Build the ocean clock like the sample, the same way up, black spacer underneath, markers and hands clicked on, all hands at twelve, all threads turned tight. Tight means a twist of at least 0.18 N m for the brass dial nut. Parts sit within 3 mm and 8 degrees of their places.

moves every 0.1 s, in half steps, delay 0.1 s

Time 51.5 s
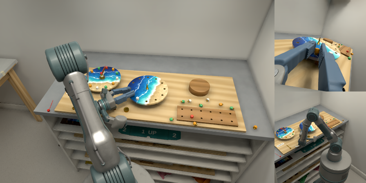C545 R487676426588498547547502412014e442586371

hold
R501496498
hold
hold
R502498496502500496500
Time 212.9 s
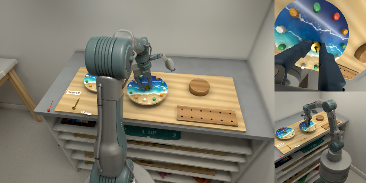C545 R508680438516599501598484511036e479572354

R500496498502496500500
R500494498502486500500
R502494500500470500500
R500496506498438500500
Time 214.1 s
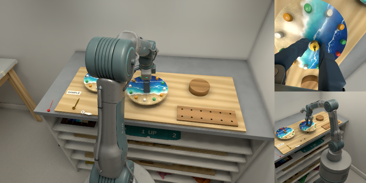C545 R503679442498599516485484597036e481571350

R485496491500394502500
R487498488499394502500
R488498487500394500500
R488498486500396500500
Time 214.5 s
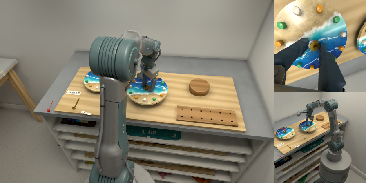C545 R500679440487599510420484558036e483572353

R491498484500402503500
R499498487499430503500
R506500492498464501479
R505500497500486500500
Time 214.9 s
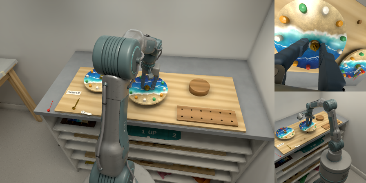C545 R500680437484599502402484510036e484573355

hold
R500498498
hold
hold
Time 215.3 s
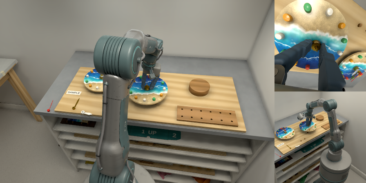C545 R500680438483599502402483508026e484573355

R498498498500506500500
R498498502500538500500
R501498506500572498500
R502498508499588498500
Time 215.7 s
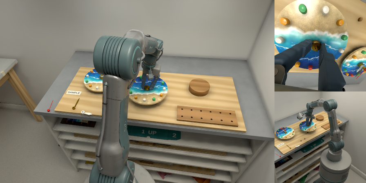C545 R501680438484599506408483534026e484573354

R503498507499590498500
R505498507502590499500
R506498506501586499500
R503498502501554498500
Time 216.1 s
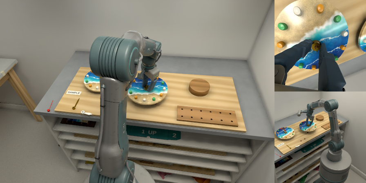C545 R502680440491599514448483584026e482571351

R500498500500520500500
hold
R496498499
R498498499498506499500
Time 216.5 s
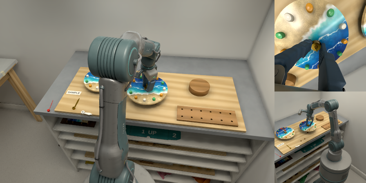C545 R503680440492599515456483588026e482571350

R502498501498542499500
R506498502501574498500
R504498501501558498500
hold
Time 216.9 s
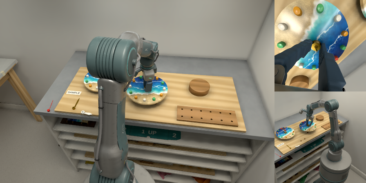C545 R504680441498599517490483598026e481571349

hold
hold
R502498500500544500500
R506498498500578500500
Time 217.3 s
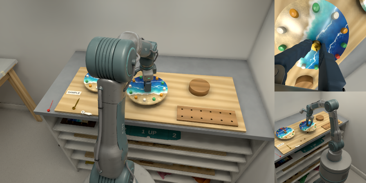C545 R504680440500599517503483599026e480571349

R504498500500560500500
hold
R498498501500504500500
hold
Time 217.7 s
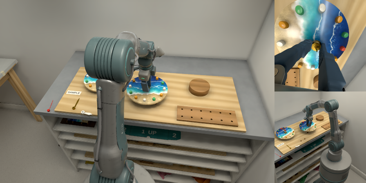C545 R505680440505599516528483594026e480570349

R498498501500508500500
R502498499500544500500
R506498498500576500500
R503498498500558500500
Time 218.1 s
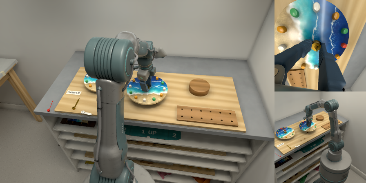C545 R506680440509599514554484583026e479571350

R500498500500524500500
hold
hold
R503498497501544499500
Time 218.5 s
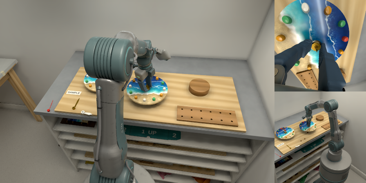C545 R506680440510599512561484577026e479571350

R506496494501580499500
R503496497501564498500
R501498498
hold
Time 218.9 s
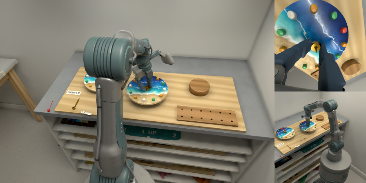C545 R507680439514599508586484548026e479571351

hold
R502498495500544500500
R504498491500580500500
R502498492501560498500
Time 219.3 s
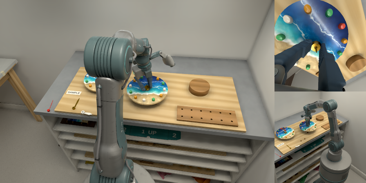C545 R507679438515599504596484521015e479572353

R501502494500522498500
hold
R500504498
hold
R500498498500500500500
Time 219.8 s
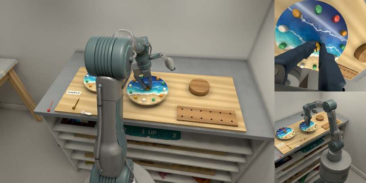C545 R507679438516599502598484511015e479572353

hold
hold
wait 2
R500498498500500500521
hold
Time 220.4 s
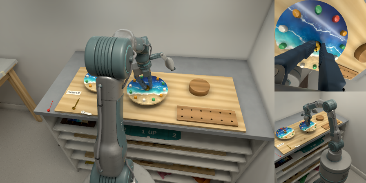C545 R507679438516599502598484511015e479572353

hold
hold
hold
R502500500500488498500
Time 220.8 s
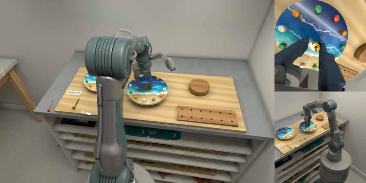C545 R507679438516599502598484511036e479572353

R504502502500472498500
R502502506500442500500
R497498510500410500500
R491496512500392500500
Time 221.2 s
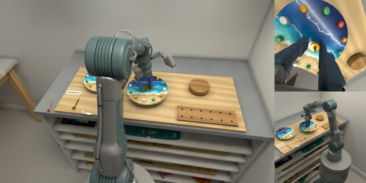C545 R507680439514599508585484550036e479571352

R488496512502388501500
R487500508500388503500
R484498503500390503500
R482498501501388502500
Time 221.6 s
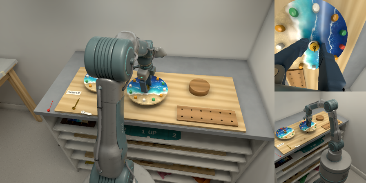C545 R505680441504599516521484596036e480571350

R482498497501388502500
R481498494500388502500
R483498492500390502500
R491498490500420500500
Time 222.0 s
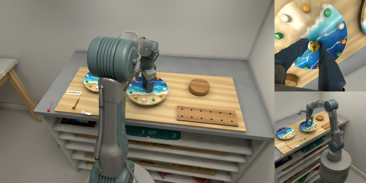C545 R501680441491599513443484581036e482571351

R499500490500456500479
R500500493500482500500
R501498496
hold
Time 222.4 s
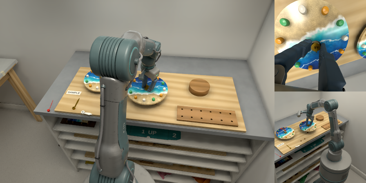C545 R501680439489599511428484567026e482572352

R497498500500504500500
R500498503500524500500
R502498504500548500500
R502498504500544500500
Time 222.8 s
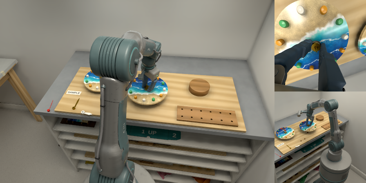C545 R502680440490599513439484578026e482571351

hold
hold
R497498501502504501510
hold
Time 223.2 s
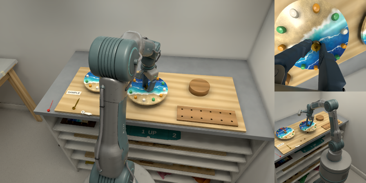C545 R502680440491599514446484582027e482571351

hold
hold
hold
R498484499
R496466500501502498500
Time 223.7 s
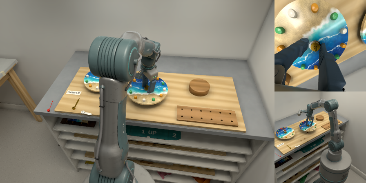C545 R502680440491599514447483583036e482571350

R484446501501512498500
R468434501500528500477
R450444503494554499500
R435472500487576501500
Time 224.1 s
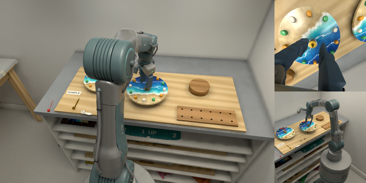C545 R497668441493599515460484590035e478569345

R428506499482584499500
R428534496478580497500
R450542496482554496500
R479536497490524497500
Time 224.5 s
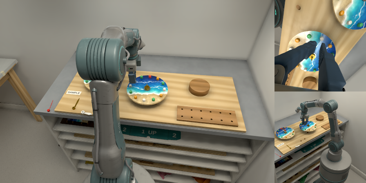C545 R482672441500600503516497599013e474571352

R497520496
R501506496
hold
hold
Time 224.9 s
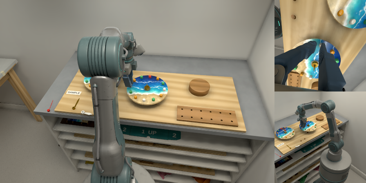C545 R481676440501600500521500598013e474572354

R502498500
hold
hold
R502498500
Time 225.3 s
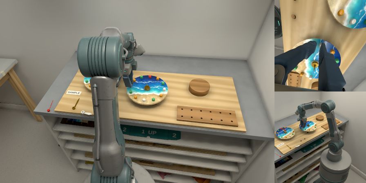C545 R481676440501600500521500598013e474572354

hold
hold
hold
R501510496
R503522495
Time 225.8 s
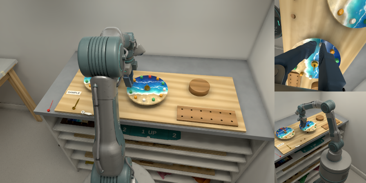C545 R481676441501600500521500598013e474572354

R504524497
R505526497
R507526496
R507522496498500500500
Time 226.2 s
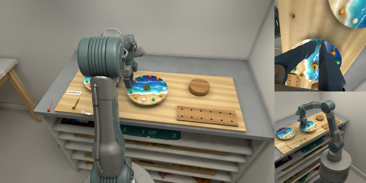C545 R482678440500600501521499598013e474572355

R504504497
R503484505
R518480539
R534490569
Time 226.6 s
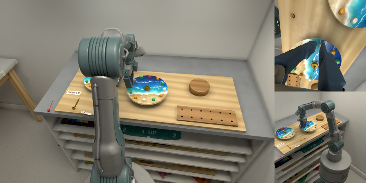C545 R482676442500600500521500598013e475573357

R529510553
R512522518
R501522496
R501528494
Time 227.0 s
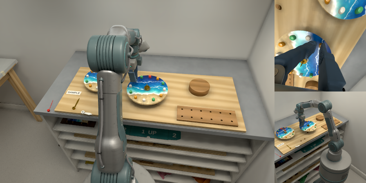C545 R487677451500600500521500598013e476577364

R501528496
R501524494
R501504494
R506484501
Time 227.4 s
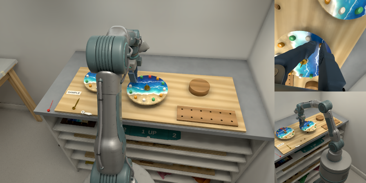C545 R487678451500600501521499598013e477577364

R537482521
R565488538
R553510530
R520522510
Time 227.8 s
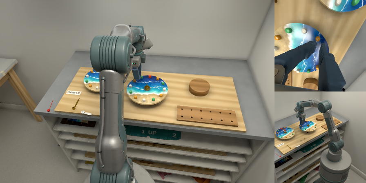C545 R496676457500600500521500598013e481580369

R499522496
R499528494
R499528494
R499522494
